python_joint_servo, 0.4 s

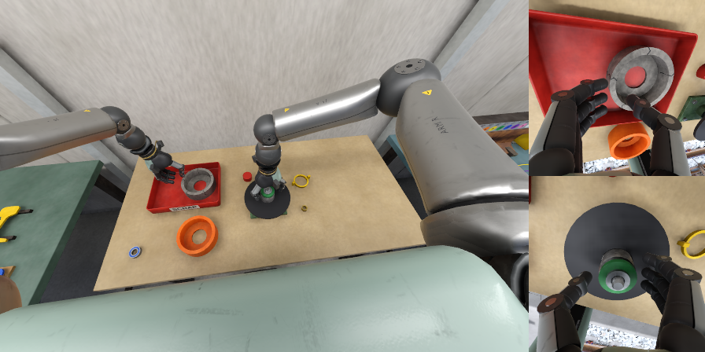R joints 94 18 -115 104 -66 -2 -123, 462 -65 124, 0 -1 -100, 47 -88 1, 74, tips 0 -47 145, 23 45 147, 0 45 147, -23 44 147. L joints 91 44 -117 75 -57 17 -145, 595 309 108, 0 -21 -98, 0 -98 21, 27, tips 0 23 145, 23 -21 147, 0 -21 147, -23 -21 146. Torso joints 847. Base. Head -7 56. Camera 127 -8 741, 55 -7 -83, -13 -99 0
right.servo_j([1.637, 0.317, -2.004, 1.818, -1.160, -0.043, -2.153])
right.gripper.move(0.074)
right.move_thumb(0.000, -0.047, 0.145)
right.move_index(0.023, 0.045, 0.147)
right.move_middle(0.000, 0.045, 0.147)
right.move_ring(-0.023, 0.044, 0.147)
left.servo_j([1.589, 0.760, -2.049, 1.317, -0.998, 0.303, -2.535])
left.gripper.move(0.027)
left.move_thumb(0.000, 0.023, 0.145)
left.move_index(0.023, -0.021, 0.147)
left.move_middle(0.000, -0.021, 0.147)
left.move_ring(-0.023, -0.021, 0.146)
torso.move(0.847)
base.move(0.000, 0.000, 0.000)
head.move(-0.130, 0.979)

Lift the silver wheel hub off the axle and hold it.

right.servo_j([1.602, 0.310, -2.024, 1.793, -1.133, -0.074, -2.173])
right.move_ring(-0.023, 0.045, 0.147)
left.servo_j([1.589, 0.760, -2.049, 1.316, -0.997, 0.303, -2.536])
left.move_thumb(0.000, 0.024, 0.145)
left.move_middle(0.000, -0.022, 0.147)
head.move(-0.132, 0.977)
